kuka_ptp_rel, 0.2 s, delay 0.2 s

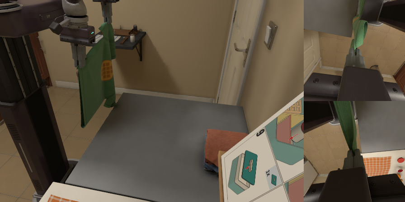R joints -15 15 41 125 -3 5 -72, 254 -138 1134, -9 -3 -100, 100 -1 -9, 5. L joints -14 -1 32 135 1 14 -77, 257 139 1212, -1 0 -100, -100 1 1, 3. Torso joints 991. Base. Camera 618 -762 1424, -16 83 -54, 98 19 1

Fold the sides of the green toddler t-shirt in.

R: PTP_REL {A1 0.97, A2 2.97, A3 -1.02, A4 -4.05, A5 -0.65, A6 1.80, A7 -0.34}
R: GRIP(7.0)
L: PTP_REL {A1 1.08, A2 4.03, A3 -0.46, A4 -4.75, A5 -0.01, A6 1.17, A7 -1.08}
L: GRIP(0.6)
